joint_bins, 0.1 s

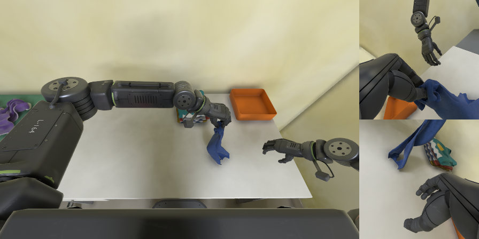R joints 66 102 -103 117 116 -29 -62, 323 -388 882, 0 0 -100, 65 76 0, 49, tips 13 9 104, 18 70 105, 4 70 105, -11 70 102, -23 72 92. L joints 81 18 -95 102 94 -30 -18, 395 -159 1001, -3 -32 -95, 8 95 -32, 2, tips 11 -28 106, 14 -42 105, 4 -43 106, -11 -39 103, -23 -40 92. Torso joints 762. Base. Head 0 54. Camera 126 -2 1422, 58 0 -81, 0 -100 0

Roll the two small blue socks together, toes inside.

128 128 128 128 128 128 128 155 128 128 128 128 128 128 128 128 128 128 128 128 128 128 128 126 131 126 128 127 127 125 0 128 128 128 128 128 128 128 128 128 128 128 128 128 128 128 128 128 128 128 128 128
